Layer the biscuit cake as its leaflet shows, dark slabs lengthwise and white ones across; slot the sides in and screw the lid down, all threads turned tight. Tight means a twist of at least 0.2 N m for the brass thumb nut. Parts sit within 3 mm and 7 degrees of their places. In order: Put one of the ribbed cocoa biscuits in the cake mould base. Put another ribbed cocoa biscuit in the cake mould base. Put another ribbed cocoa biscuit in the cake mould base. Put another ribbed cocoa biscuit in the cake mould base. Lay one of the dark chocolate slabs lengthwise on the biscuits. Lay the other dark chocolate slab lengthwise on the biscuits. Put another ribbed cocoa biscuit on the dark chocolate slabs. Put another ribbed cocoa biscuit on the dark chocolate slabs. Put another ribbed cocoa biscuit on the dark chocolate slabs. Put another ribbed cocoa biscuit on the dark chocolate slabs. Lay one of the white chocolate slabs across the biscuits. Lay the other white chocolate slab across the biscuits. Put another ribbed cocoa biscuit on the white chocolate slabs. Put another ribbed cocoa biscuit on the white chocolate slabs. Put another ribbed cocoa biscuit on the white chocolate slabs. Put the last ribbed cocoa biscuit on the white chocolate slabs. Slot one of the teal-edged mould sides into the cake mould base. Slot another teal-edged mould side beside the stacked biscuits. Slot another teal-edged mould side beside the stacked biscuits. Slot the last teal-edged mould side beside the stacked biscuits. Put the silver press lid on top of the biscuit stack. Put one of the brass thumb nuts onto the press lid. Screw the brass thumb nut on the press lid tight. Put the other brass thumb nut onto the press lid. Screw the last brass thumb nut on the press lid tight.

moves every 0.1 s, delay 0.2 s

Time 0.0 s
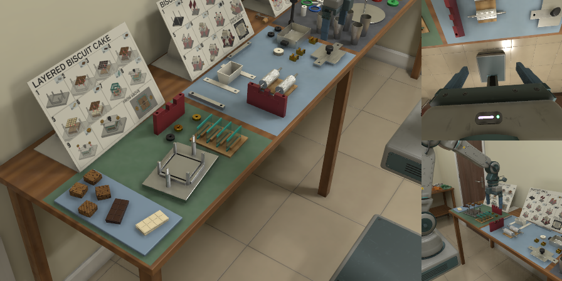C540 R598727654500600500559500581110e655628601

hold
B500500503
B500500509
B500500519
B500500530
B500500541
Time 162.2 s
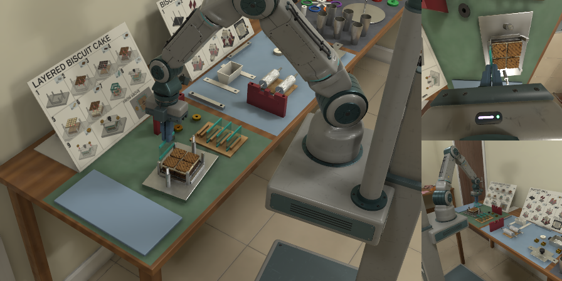C540 R471768570498600492590499456003e527644550

R500502500503500498500
R499505498506500497500
R499508497506500497500
R499510498
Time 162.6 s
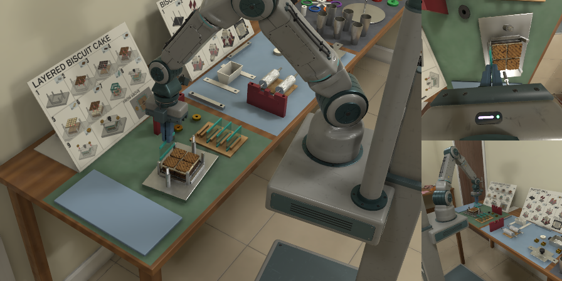C540 R471769570499600495590498456003e526645550

R500514500501500500500
R500518500
R500516500
R500512500
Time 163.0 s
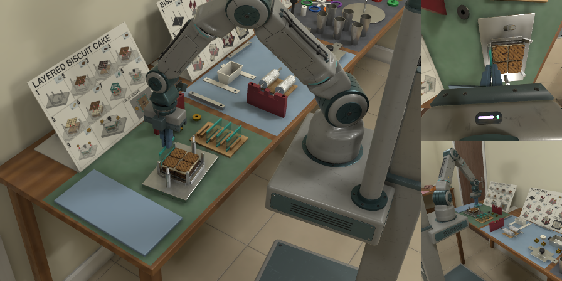C540 R471774570501600499590498456003e523648546

R500507500
R500505500
hold
hold
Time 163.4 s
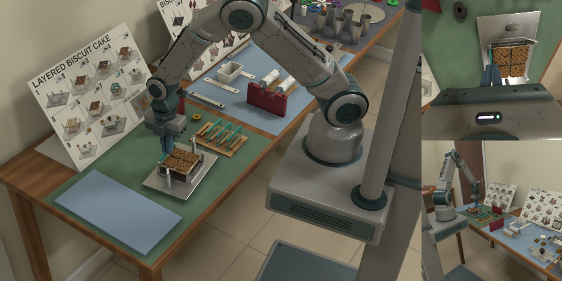C540 R471779570501600499590499456003e519651547

hold
R500501500
R500503500
R500504500
R500503500500500500510
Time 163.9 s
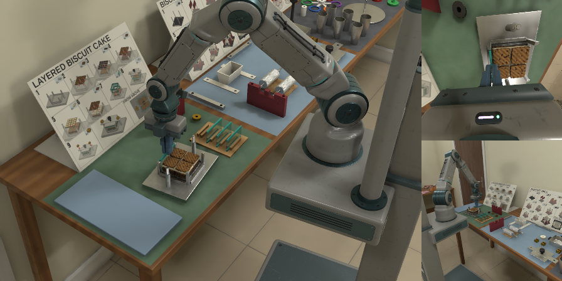C540 R471780570501600499590499456003e519651547

hold
hold
hold
hold
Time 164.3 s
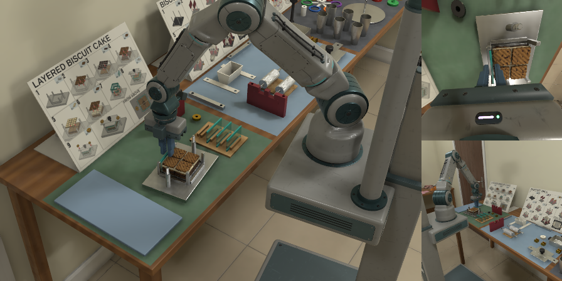C540 R471781570501600499590499456013e518652547

R500496500
R501492501
R505483505500501500500
R511476511500502500509
R522472522500503500500
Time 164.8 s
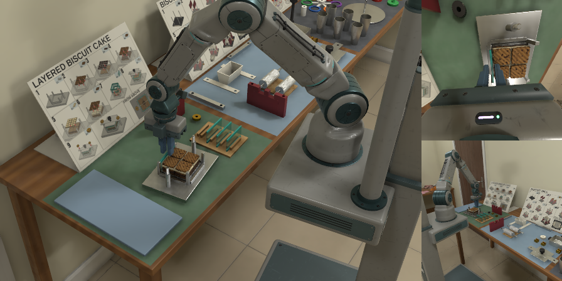C540 R471779570501600499590499456013e519651547

R532474532501504500500
R539482540500505500500
R542492544500505500500
R543503546500504500500
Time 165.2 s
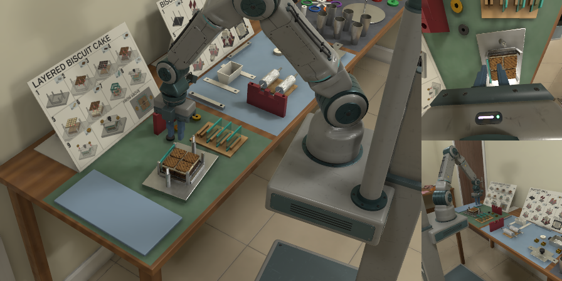C540 R477770576501600499588499453022e528643550

R541510544501503500500
R535515538
R528516531501501500500
R518515520500501500500
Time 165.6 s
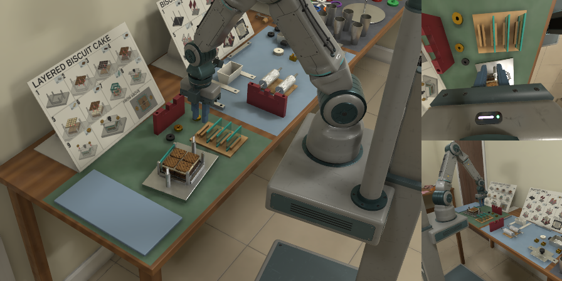C540 R497769596500600500585500447022e535639560

R510513511
R504509504
R501505501
R500503500
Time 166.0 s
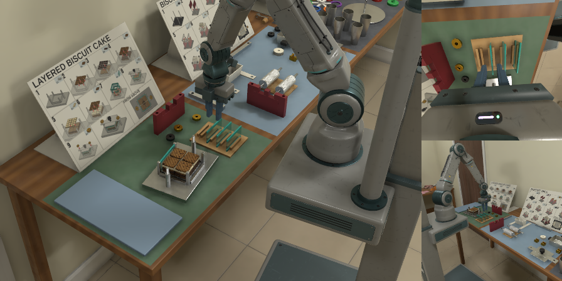C540 R506775605500600500584500446022e534641569

hold
hold
R500500500
hold
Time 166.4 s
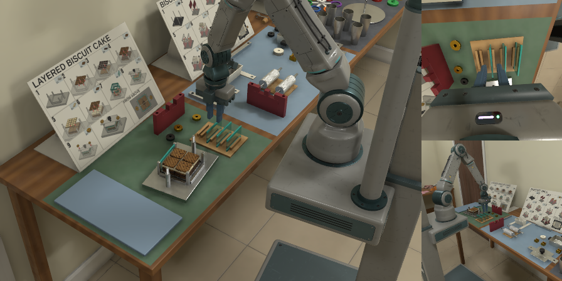C540 R506777605500600500584500446022e532642570

hold
R500504500
R500509500
R499512500
R499512500
R500509500
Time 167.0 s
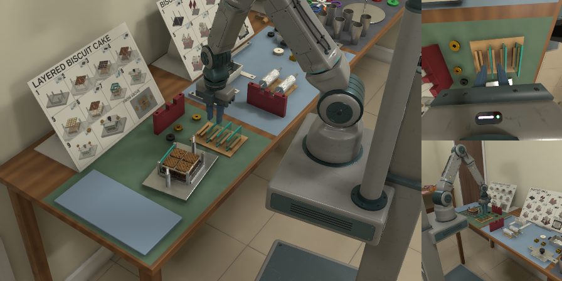C540 R506778605500600500584500446022e531643571

R500506501
R500503500
hold
hold
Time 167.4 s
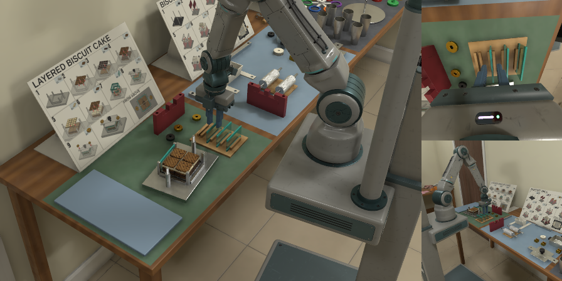C540 R506782605500600500584500446022e529645573

R500500500500500500478
hold
hold
hold
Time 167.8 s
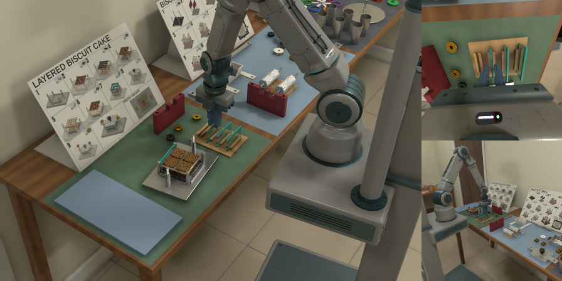C540 R506783605500600500584500446003e529645573

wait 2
R500496500
R500492500
R500483500
R500474499
R500464495
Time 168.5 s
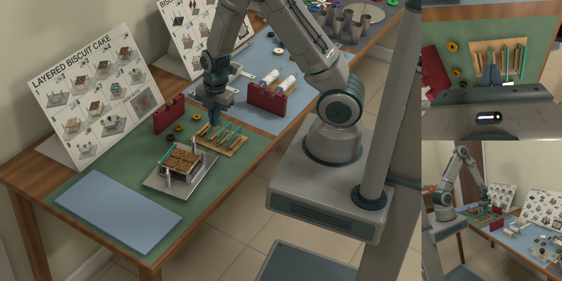C540 R505781605500600500584500446003e530644572

R499459487500499500500
R496462471499497501500
R492469457498496501500
R487479447497495501500
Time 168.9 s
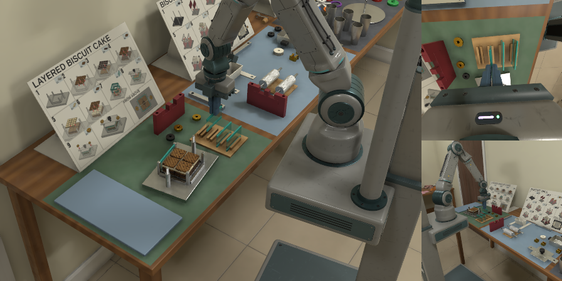C540 R505767603500600500585500447003e539637564

R483487443497495501500
R481498443497496501500
R480506445497497501500
R482512453497498501500
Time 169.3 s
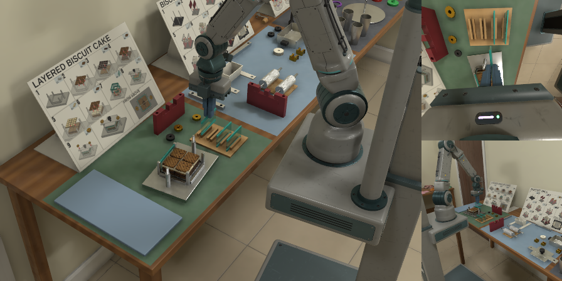C540 R500758583498600497588500452003e549631555

R486514463498498501500
R492514477
R496512488
R498509496
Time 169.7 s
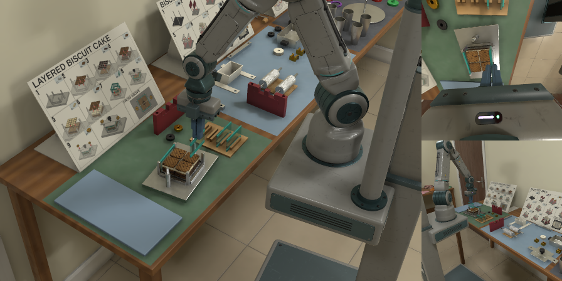C540 R493762563497600494589500455003e545633548

R500505499
R500502500
R500501500
R500501501
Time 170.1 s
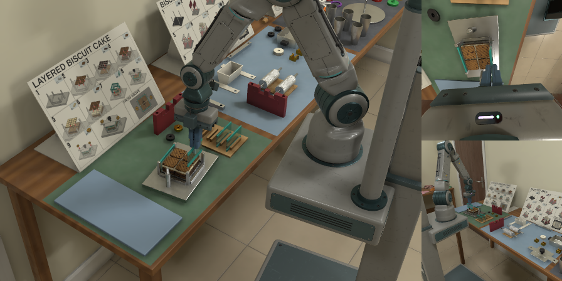C540 R491766560497600493590500456003e541635547

hold
hold
hold
hold
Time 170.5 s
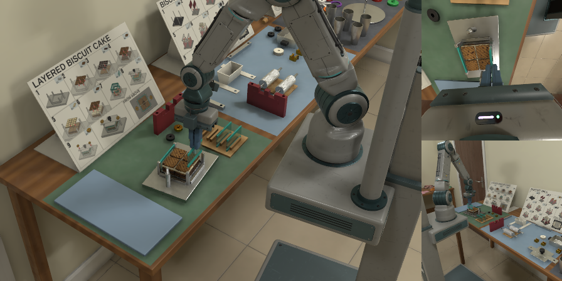C540 R491766560497600493590500456003e541635548

R500504499500500501500
R500507499
R500507500
R500504500
R501502501
R501501502
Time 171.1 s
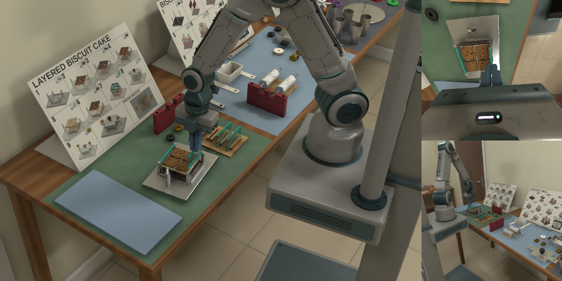C540 R491768560496600493590501456003e539636548

R501502500503500499500
R500504498506500497500
R499508497506500497500
R498510499
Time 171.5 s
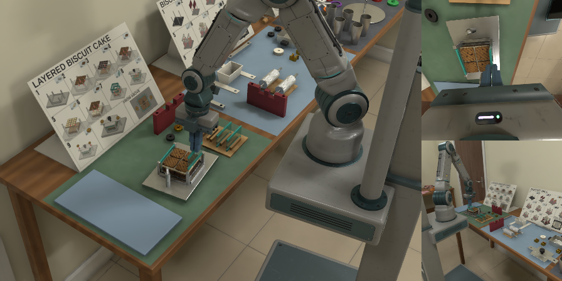C540 R492769560496600494590501456003e539636547

R499515500501500500500
R500518500
R501516499
R500511500
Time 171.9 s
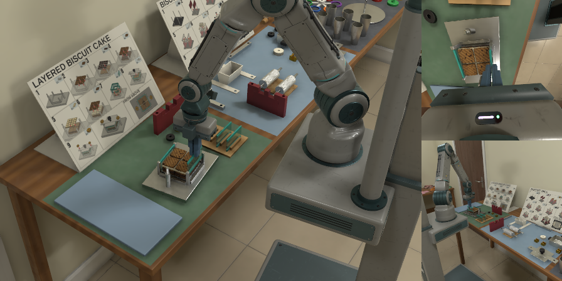C540 R491773559499600500590501456003e534639543

R500507500
R500505500
hold
R500501500
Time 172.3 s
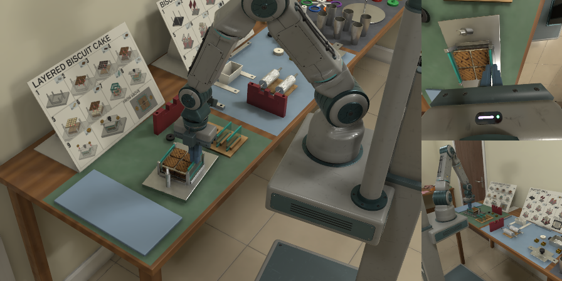C540 R491779559499600500590501456003e530642544

hold
hold
R500501500
R500503500
R500504500
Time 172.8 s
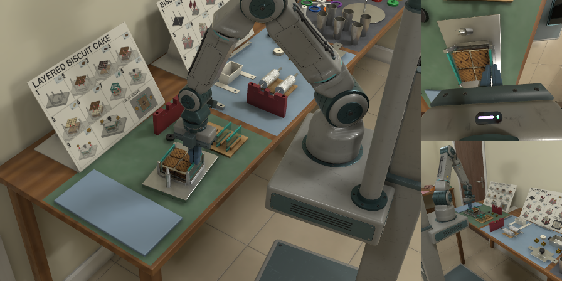C540 R491780559499600500590501456003e529642544

R500503500500500500510
hold
hold
R500497500
